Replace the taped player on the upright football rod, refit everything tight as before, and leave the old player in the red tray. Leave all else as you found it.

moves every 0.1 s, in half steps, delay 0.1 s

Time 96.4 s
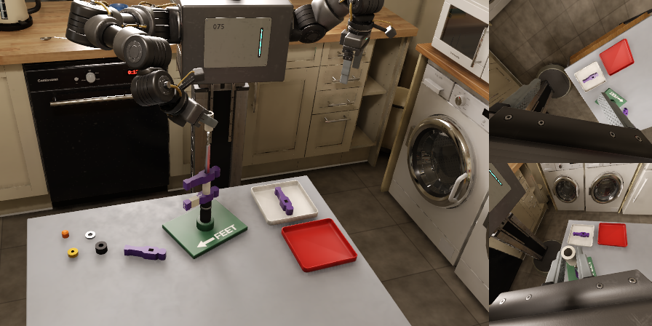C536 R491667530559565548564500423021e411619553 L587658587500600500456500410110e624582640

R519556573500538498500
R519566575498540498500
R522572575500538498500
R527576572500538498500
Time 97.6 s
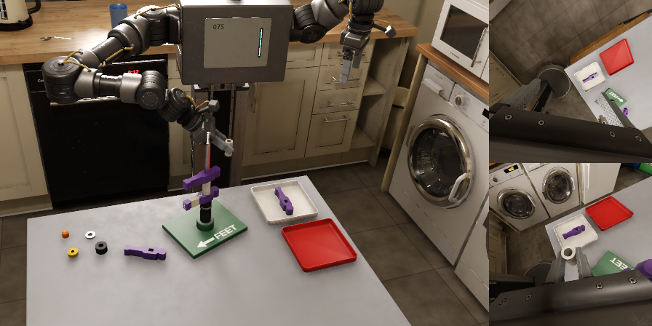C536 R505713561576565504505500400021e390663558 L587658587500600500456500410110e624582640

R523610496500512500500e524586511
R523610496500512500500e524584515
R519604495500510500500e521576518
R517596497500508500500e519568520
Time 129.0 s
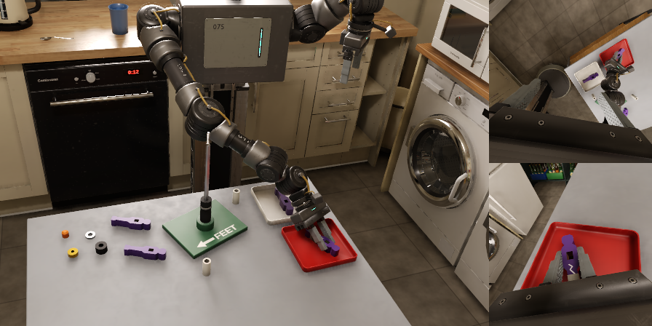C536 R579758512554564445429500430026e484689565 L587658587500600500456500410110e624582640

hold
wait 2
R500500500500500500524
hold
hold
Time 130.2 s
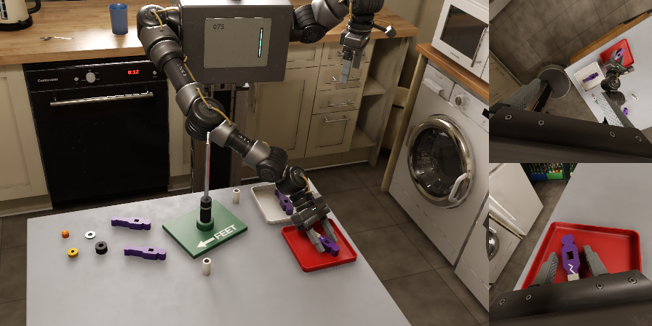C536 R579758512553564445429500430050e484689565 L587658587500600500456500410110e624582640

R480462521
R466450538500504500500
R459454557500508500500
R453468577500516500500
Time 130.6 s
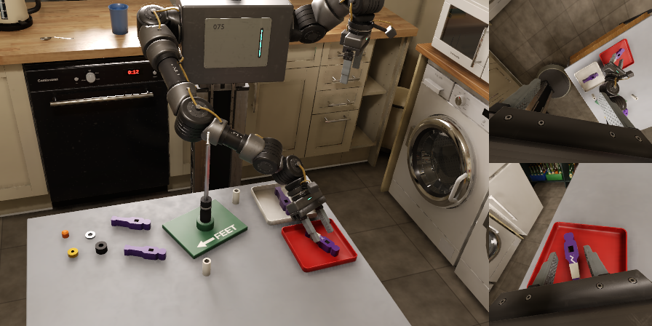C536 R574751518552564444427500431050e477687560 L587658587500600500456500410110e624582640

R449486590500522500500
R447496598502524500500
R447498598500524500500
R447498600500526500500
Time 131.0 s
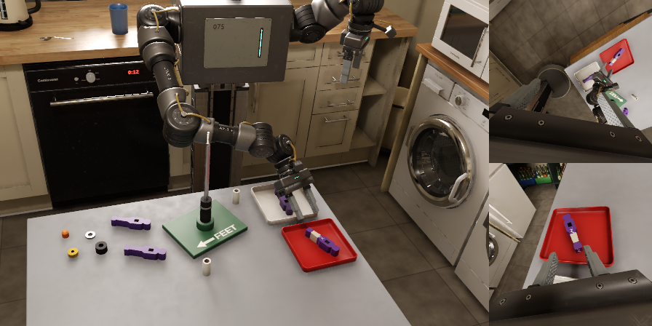C536 R564748536544564438418500442050e468692558 L587658587500600500456500410110e624582640

R447500598500526500500
R447498598500526500500
R447500596500524500500
R455508579500522500500
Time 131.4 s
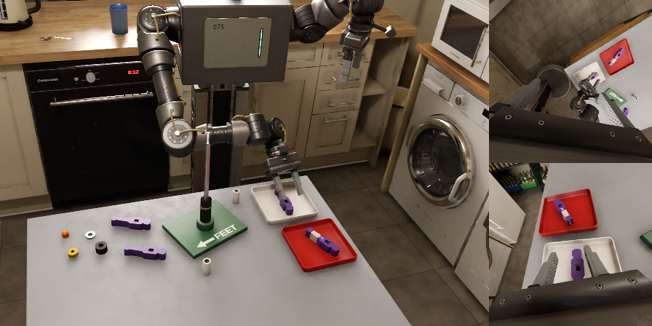C536 R553747555533564431410501457050e465710570 L587658587500600500456500410110e624582640

R465516557500520502500
R481520525500514502500
R496518499
R502512490
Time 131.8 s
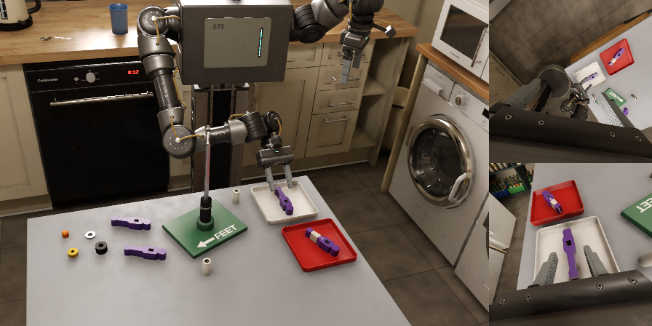C536 R547750564525564427405500468050e464721580 L587658587500600500456500410110e624582640

hold
hold
hold
R508508487
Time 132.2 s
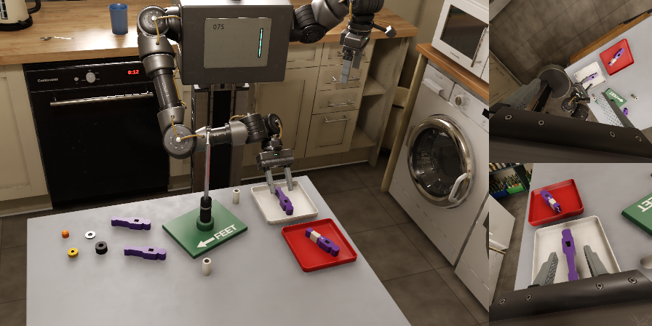C536 R547751563525564427405500468050e464720579 L587658587500600500456500410110e624582640

R517518475
R519526465
R515530466
R509524471
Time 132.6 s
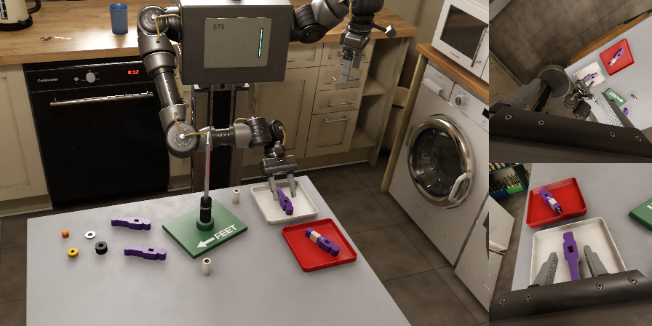C536 R550755558524564427405500468050e467716576 L587658587500600500456500410110e624582640

R506516481
R502508490
hold
hold
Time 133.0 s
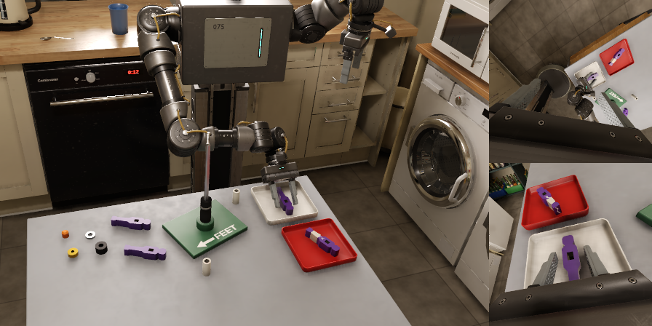C536 R551758555525564427405500468050e468711572 L587658587500600500456500410110e624582640

R500500500500500500460
R500500500500500500460
R500500500500500500460
hold
R500500500500500500465
hold
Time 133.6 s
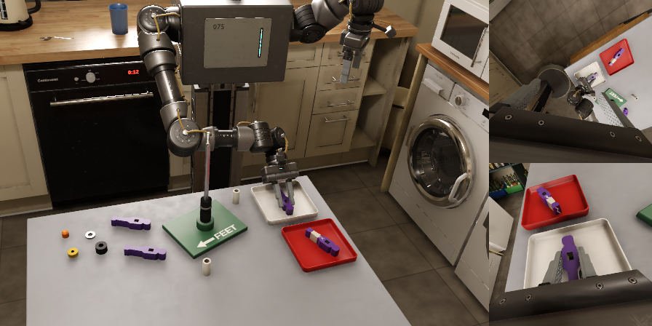C536 R551758555525564427405500468027e468711572 L587658587500600500456500410110e624582640

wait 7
R500502502
hold
hold
R501480494
R505458487500498500500
R511436476500490500500
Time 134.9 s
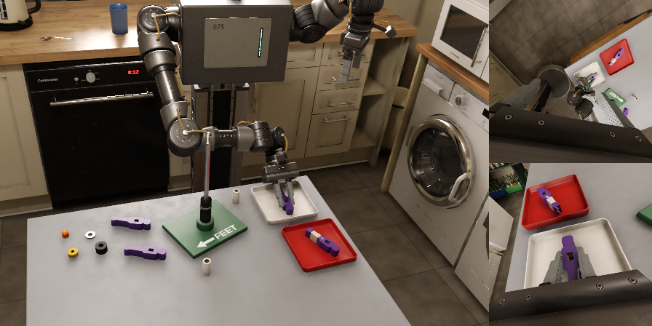C536 R551757554524564428405500468026e468712572 L587658587500600500456500410110e624582640

R513430472500482500500
R518432469498472500500
R518440469498464498500
R509438471500460500500
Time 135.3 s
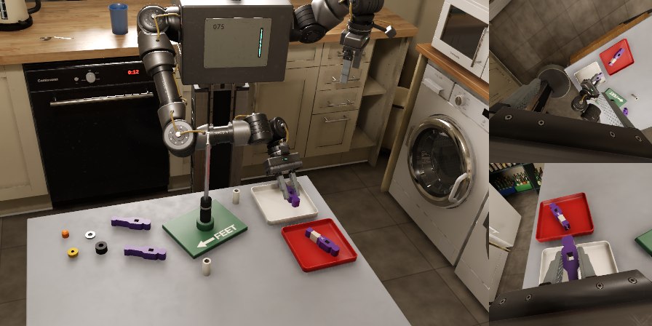C536 R554744549533564431410500457026e466711571 L587658587500600500456500410110e624582640

R500432478502460500500e463492481
R488426488500462500500e469504492
R481420492498462498500e474490487
R472416495500462500500e469450458
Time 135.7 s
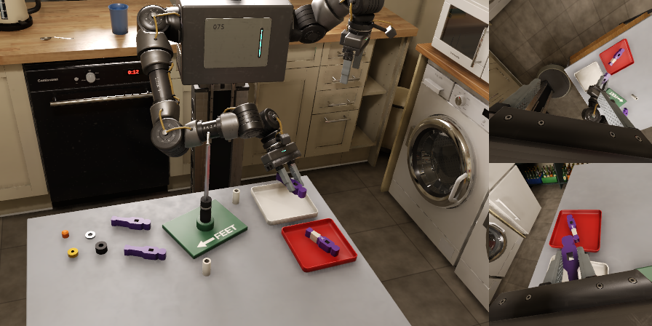C536 R555731545551564443425500434026e459707565 L587658587500600500456500410110e624582640

R466412496500462500500e452406430
R462412497500462502500e433380422
R459410500502462502500e420370428
R457406504502460500500e416372448
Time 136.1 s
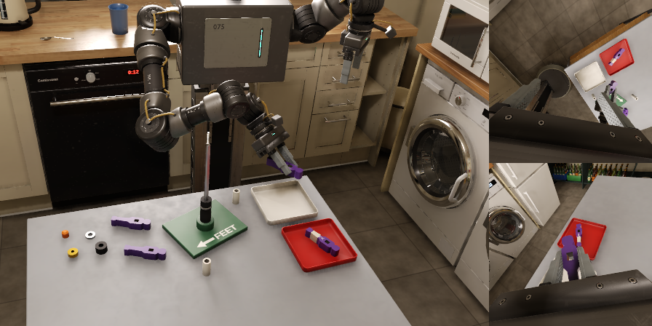C536 R548713544564564457445499416026e450692554 L588658587500600500456500410110e624582640

R457406504502460500500e417396464
R457408504502460500500
R457408502500460500500e431424489
R453412501500460500500e428422495
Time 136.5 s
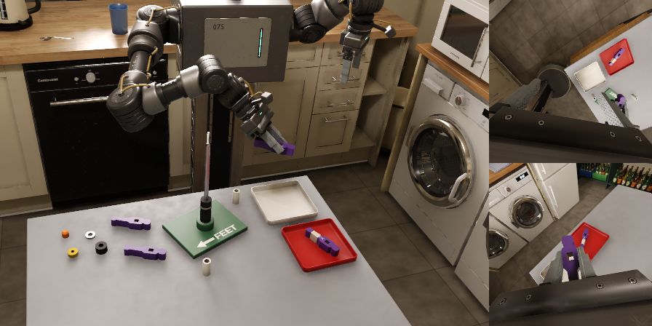C536 R539694544573564477470500405026e434671546 L587658587500600500456500410110e624582640

R451418499500462498500e433434500
R448428494502462498500
R447436490502460500500
R445446488500460500500
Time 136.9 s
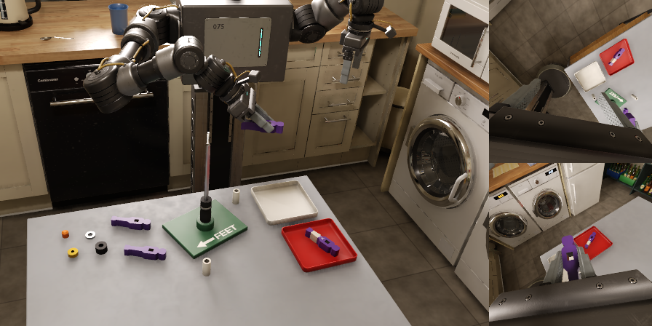C536 R529678544577564497497500400026e421658546 L587658587500600500456500410110e624582640

R444456485500462500500e460456505
R441468481500462500500e462450509
R437476478500462500500e469440513
R431486475500460500500e477438512
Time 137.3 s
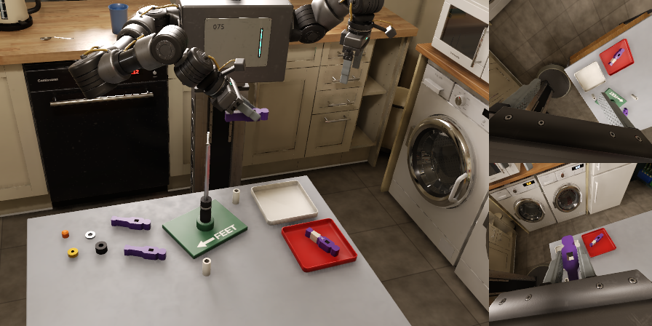C536 R518669541574564518524499403026e413649547 L587658587500600500456500410110e624582640

R432492473500460500500e490434510
R430496471500462502500e502424511
R431500469500462502500e516414511
R433510469500468500500e520420512
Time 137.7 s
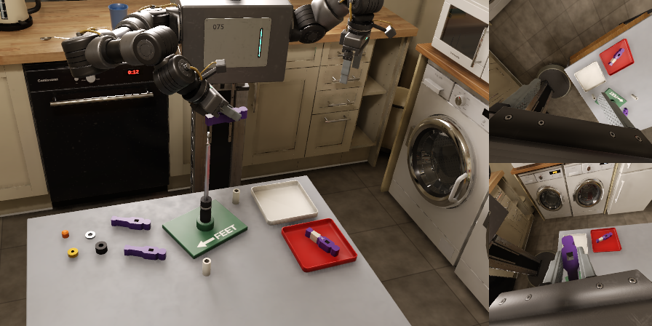C536 R504667536566564538550500413026e410636549 L587658587500600500456500410110e624582640

R438522472500478500500e518438512
R455526479500488502500e509464508
R474522487e503482505
R489512494e498496502
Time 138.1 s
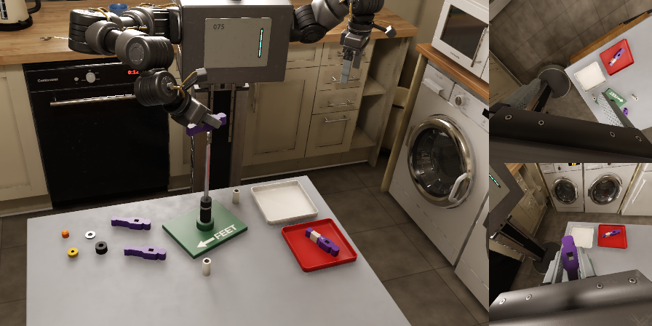C536 R492670530559564549564500423026e413623552 L587658587500600500456500410110e624582640

hold
hold
R502500502
hold
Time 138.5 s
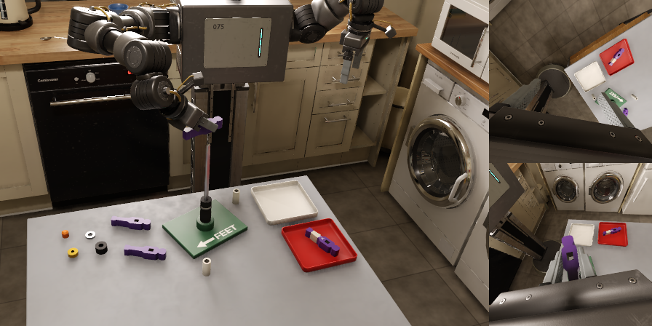C536 R490672529559564549564500423026e412622552 L587658587500600500456500410110e624582640

R500508500
R500522500
R502536500
R502546500
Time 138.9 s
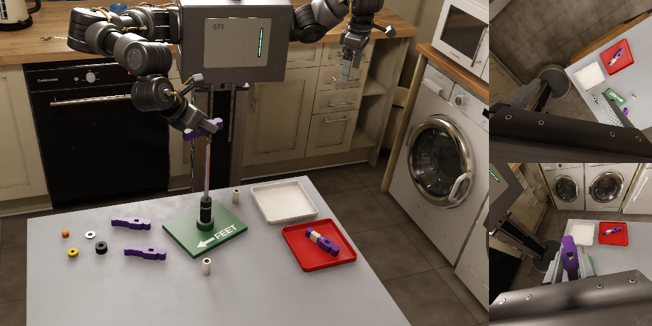C536 R490674529559565549564500423026e412624552 L587658587500600500456500410110e624582640

R500546500
R498540500
R500540500
R500552500
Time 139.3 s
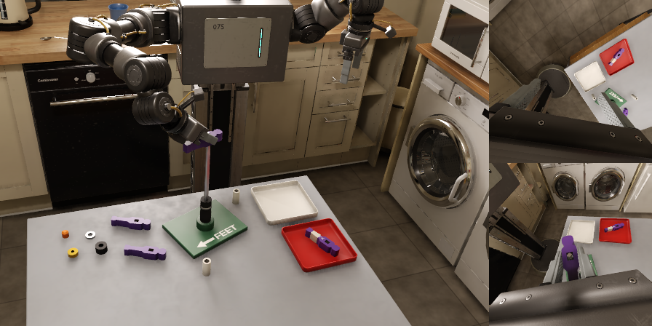C536 R490682529559564549564500423026e411629550 L587658587500600500456500410110e624582640

R500574500
R500590500
R500598500
R500600500
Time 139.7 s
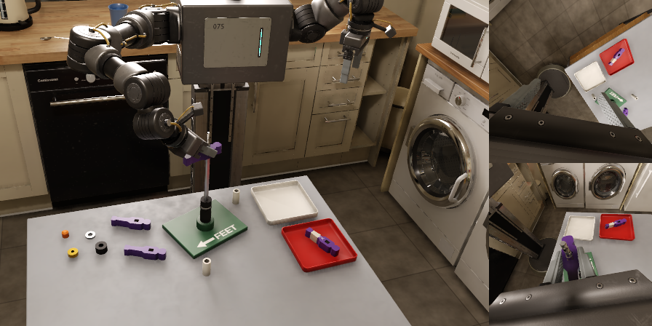C536 R490694529559564549564500423026e411636549 L587658588500600500456500410110e624582640

R500600500
R500600500
R500598500
R500596500
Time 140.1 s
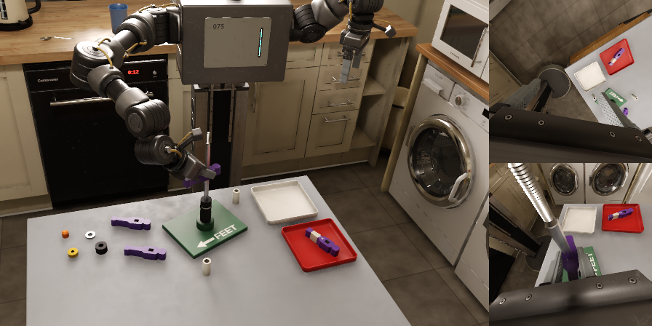C536 R490712529559564549564500423026e413646547 L587658588500600500456500410110e624582640

R500586500
R500568500
R500550500
R500538500
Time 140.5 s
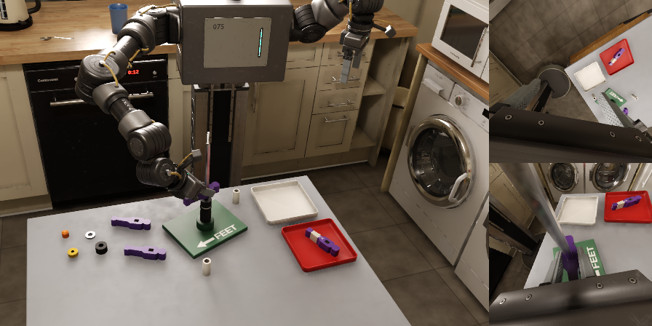C536 R490727529559564549564500423026e416655547 L587658588500600500456500410110e624582640

hold
R500508500
R500504500
hold
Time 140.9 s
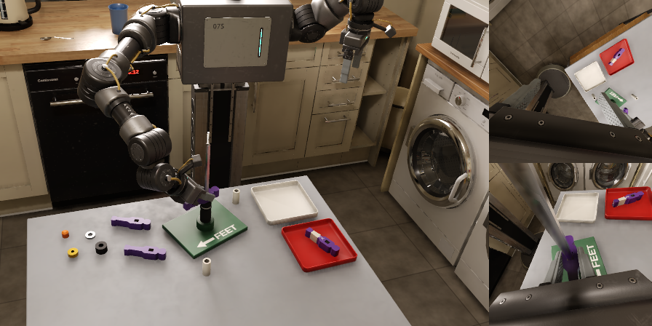C536 R490730529559564549564500423026e416656546 L587658588500600500456500410110e624582640

hold
hold
R500504500500500500524
hold
hold
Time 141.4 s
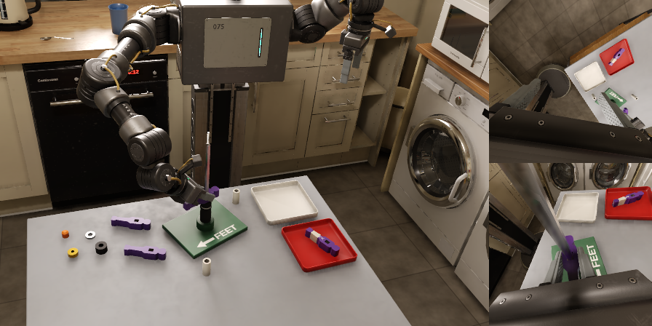C536 R490730529559564549564500423026e416656547 L587658588500600500456500410110e624582640

hold
hold
hold
hold
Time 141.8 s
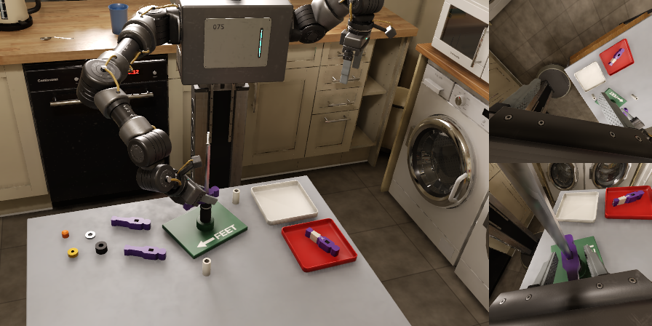C536 R490730529559564549564500423050e416656547 L587658587500600500456500410110e624582640

hold
hold
R488484490
R472468476
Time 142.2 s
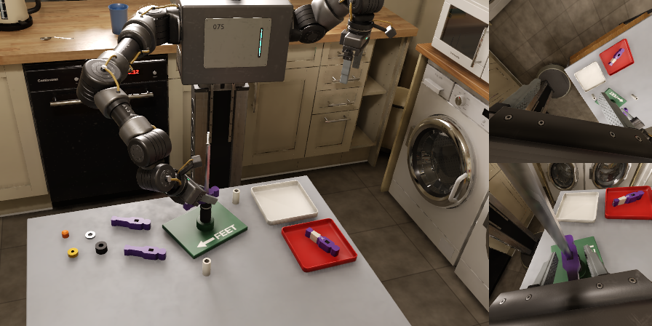C536 R490730529559564549564500423050e416656547 L587658587500600500456500410110e624582640

R461454460500504500500
R459450449500508500500
R470456431500518500500
R485468420500530500500
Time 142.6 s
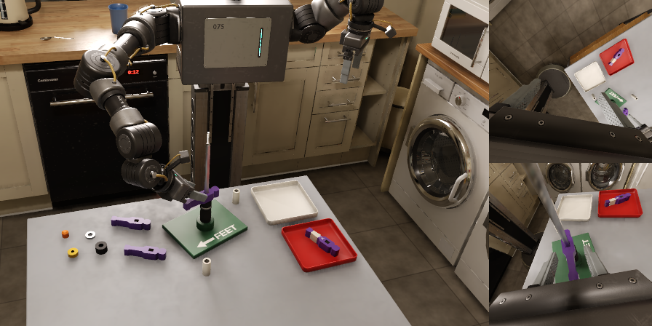C536 R483721520561564547561500421050e416650547 L587658587500600500456500410110e624582640

R495492420500536502500
R497514428500538500500
R500536437500538500500
R499552443500540500500
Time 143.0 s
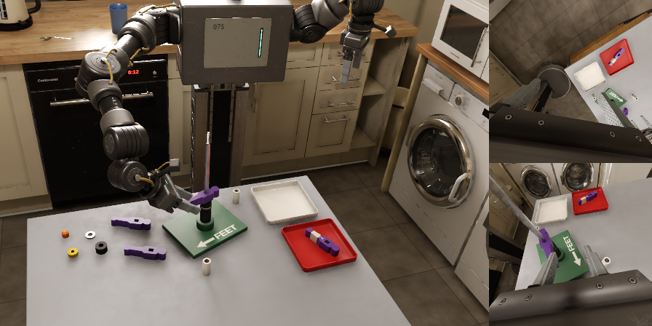C536 R482720504570564531540500408050e416651546 L587658587500600500456500410110e624582640

R500564447500540500500
R499570449498540500500
R497576451498540500500
R499578453500538500500
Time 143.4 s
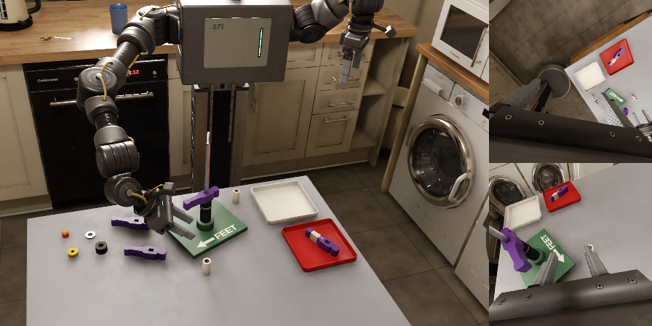C536 R482733493576564510513500401050e414663548 L587658587500600500456500410110e624582640

R509574461500532500500
R520566469500526500500
R524548480
R522528492498506502500
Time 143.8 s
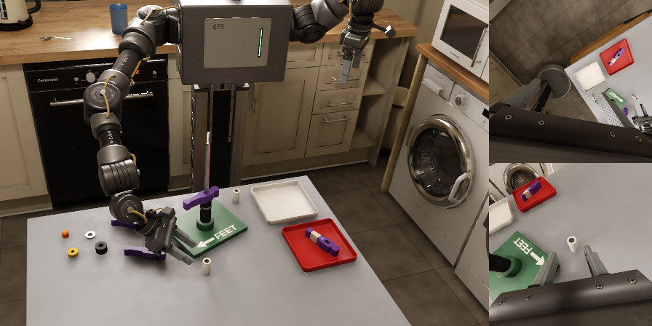C536 R484747486577564495493501400050e416675549 L587658587500600500456500410110e624582640

R513512498
hold
hold
hold
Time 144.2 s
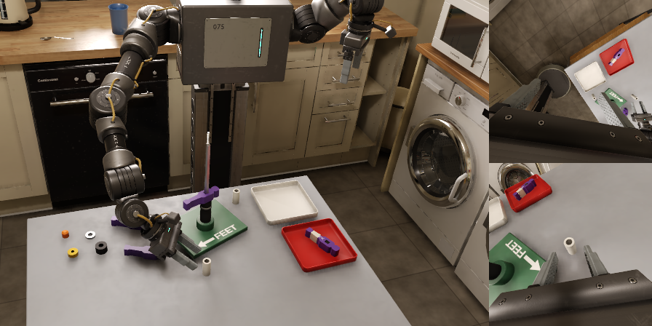C536 R486749485576565493492500400050e419677550 L587658587500600500456500410110e624582640

hold
R514510499
R527522499
R535530498
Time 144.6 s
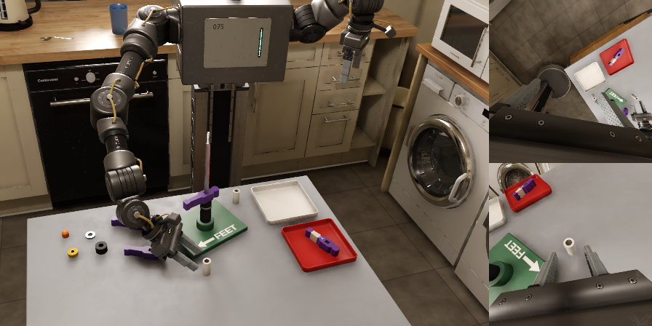C536 R487751485576564494492500400050e420678549 L587658587500600500456500410110e624582640

R535530496
R529524497
R518516499500500498500
R508506500
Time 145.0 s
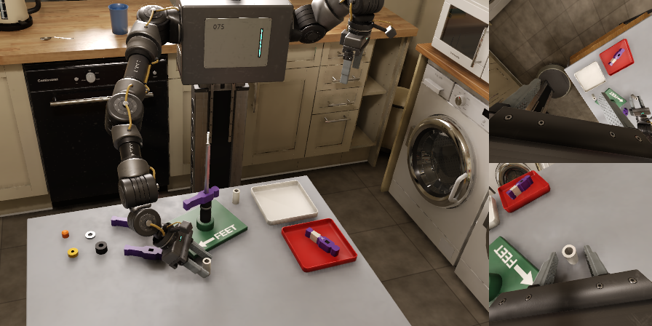C536 R494756485576564494492500400050e430681549 L587658587500600500456500410110e624582640

hold
R500500500
R500500500500500500460
R500500500500500500460
R500500500500500500460
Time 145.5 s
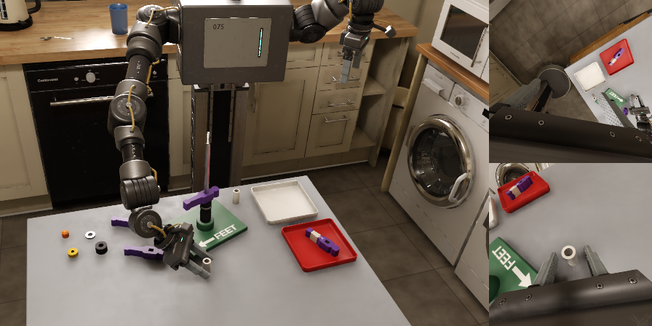C536 R494757485577564494492500400046e432682549 L587658587500600500456500410110e624582640

R500500500500500500468
hold
hold
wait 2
R500478500
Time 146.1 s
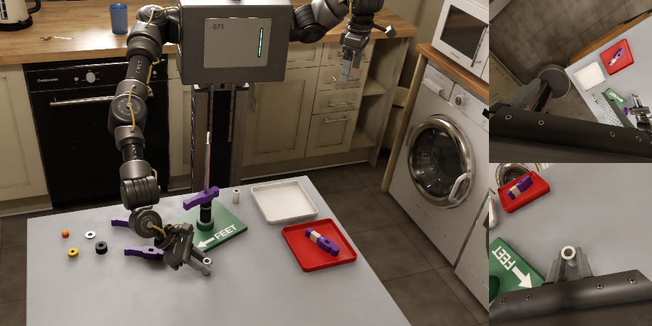C536 R494757485577564494492500400021e432682549 L587658587500600500456500410110e624582640

R500452502
R499428506500496500500
R497418514500492500500
R497408526500484500500
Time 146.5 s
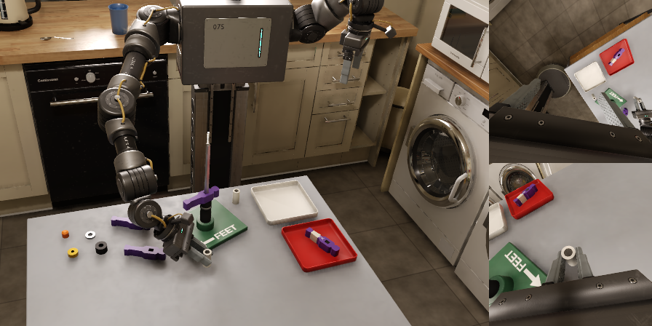C536 R494747485577564495493500400021e425677549 L587658587500600500456500410110e624582640

R499398538500476500500
R497394546502470500500
R497394548502468500500
R497392548502468500500
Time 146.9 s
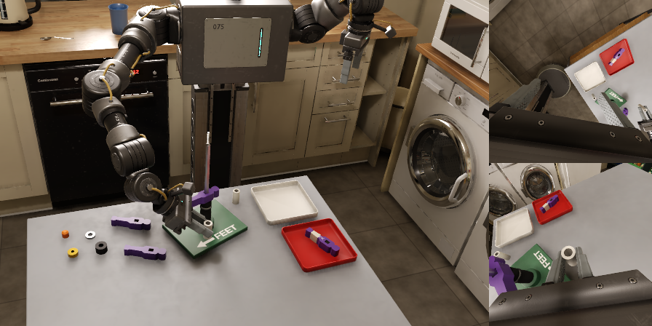C536 R494726493576564507510500400021e417664547 L587658587500600500456500410110e624582640

R497394548500470500500
R497394546500470498500
R495392548500470498500
R495392546502470500500
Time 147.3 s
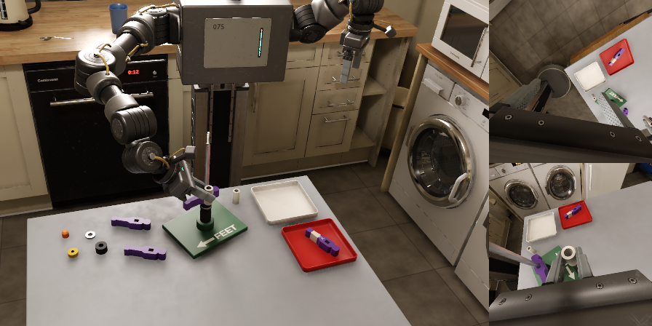C536 R493705502574564523530499405021e414649547 L587658587500600500456500410110e624582640

R495394546502470500500
R495392546502468500500
R495392548500468500500e537414511
R495394548500470500500
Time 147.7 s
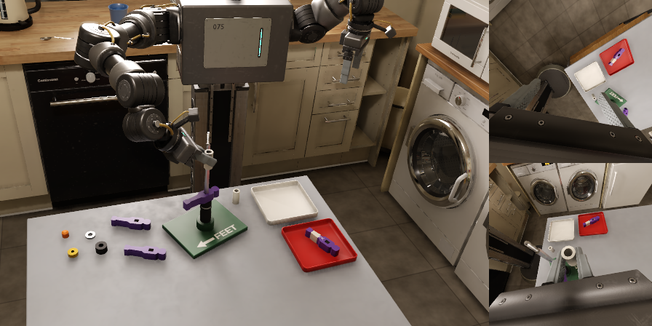C536 R492683512567564538549500413021e417632548 L587658587500600500456500410110e624582640

R497400550500472500500
R495438558502478500500
R494480566502486500500
R494506552
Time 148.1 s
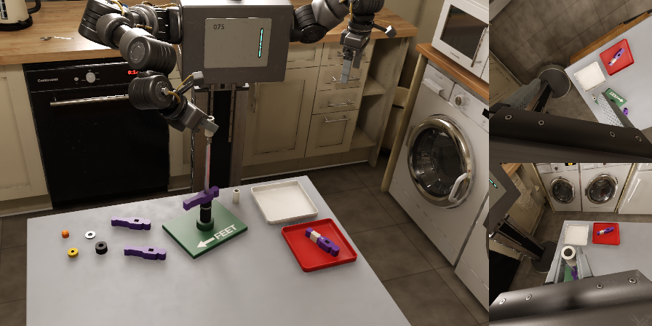C536 R491667523559564548563500422021e421617552 L588658588500600500456500410110e624582640

R494512531500498498500
hold
hold
R504500501
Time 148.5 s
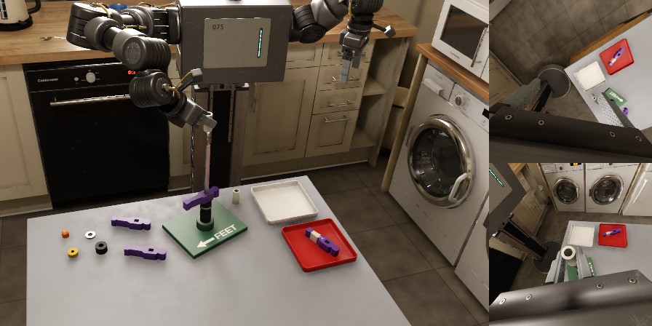C536 R490669529559564550564500423021e413620553 L587658587500600500456500410110e624582640

hold
hold
R498514500
R498528502
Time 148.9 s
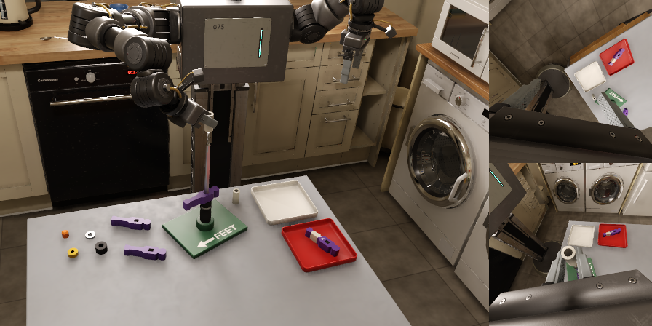C536 R490669529559564550564500423021e413620553 L587658587500600500456500410110e624582640

R500540500
R500544500
R500542500
R500538500
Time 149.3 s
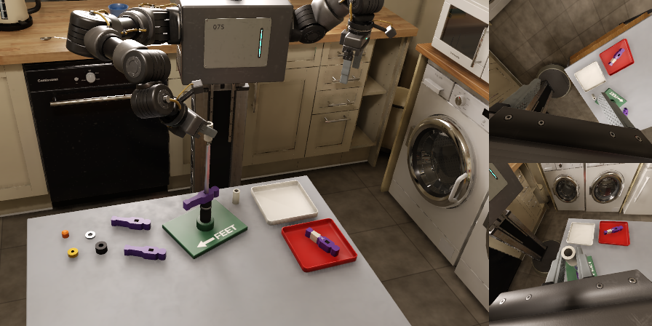C536 R490677529559564550564500423021e412625551 L587658587500600500456500410110e624582640

R500544500
R500554500
R500568500
R500578500
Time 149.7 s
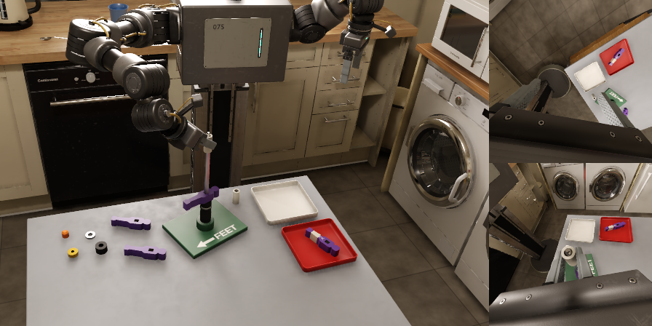C536 R490687529559564550564500424021e411630550 L587658587500600500456500410110e624582640

R500584502
R500586500
R500586502
R502584500
